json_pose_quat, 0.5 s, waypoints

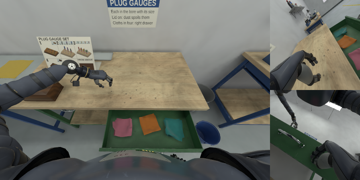R 109 -244 777, 89 29 -36, 34 11 93, 0, tips 15 43 124, 24 51 125, 6 51 126, -10 41 60, -21 40 54. L 507 198 1010, 4 -14 -99, -27 95 -15, 34, tips 14 -23 124, 24 -72 125, 7 -71 125, -10 -40 66, -22 -39 59. Base. Head 0 54. Camera 123 0 1493, 58 0 -81, 0 -100 0
{"right": {"position": [0.109, -0.244, 0.777], "rotation": [0.332, 0.486, 0.666, 0.457], "gripper": 0.000, "thumb": [0.015, 0.043, 0.124], "index": [0.024, 0.051, 0.125], "middle": [0.006, 0.051, 0.126], "ring": [-0.010, 0.041, 0.060], "little": [-0.021, 0.040, 0.054]}, "left": {"position": [0.507, 0.198, 1.010], "rotation": [0.009, -0.139, 0.987, -0.074], "gripper": 0.034, "thumb": [0.014, -0.023, 0.124], "index": [0.024, -0.072, 0.125], "middle": [0.007, -0.071, 0.125], "ring": [-0.010, -0.040, 0.066], "little": [-0.022, -0.039, 0.059]}, "base": [0.000, 0.000, 0.000], "head": [0.002, 0.949]}

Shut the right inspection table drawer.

{"right": {"position": [0.120, -0.244, 0.777], "rotation": [0.332, 0.486, 0.667, 0.457], "thumb": [0.015, 0.047, 0.123], "index": [0.023, 0.049, 0.125], "middle": [0.006, 0.049, 0.125], "ring": [-0.011, 0.041, 0.061], "little": [-0.021, 0.040, 0.055]}, "left": {"thumb": [0.015, -0.022, 0.124], "ring": [-0.010, -0.041, 0.066], "little": [-0.021, -0.039, 0.059]}}
